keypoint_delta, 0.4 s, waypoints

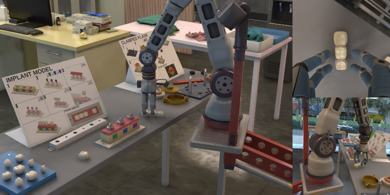R 13 788 1826, 1 100 0, -11 0 -99, 42, tips 18 -29 147, 18 29 146, -18 28 146, -18 -28 146. Base. Camera 826, 0 37 93, 100 0 0

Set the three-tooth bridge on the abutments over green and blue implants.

R500517501498500489501500512t500505500i500492500m500495500r500505500 B500500500
